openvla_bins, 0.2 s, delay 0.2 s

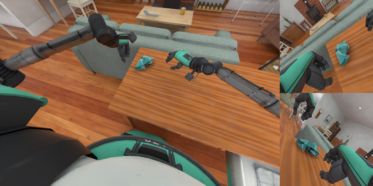R 183 -175 563, -28 5 96, -52 -85 -10, 31, tips 15 24 125, 21 69 126, 4 70 126, -12 70 122, -27 72 109. L -79 -196 517, 4 49 87, -26 85 -47, 28, tips 15 -25 125, 21 -68 126, 4 -68 125, -13 -69 121, -28 -71 109. Base. Head 15 54. Camera 1276, -3 -48 -87

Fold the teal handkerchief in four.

119 120 141 132 126 129 80 128 128 128 128 128 128 128 128 128 128 128 128 128 128 128 128 128 128 128 128 128 75 128 128 128 128 128 128 128 128 128 128 128 128 128 128 128 128 128 128 128 128
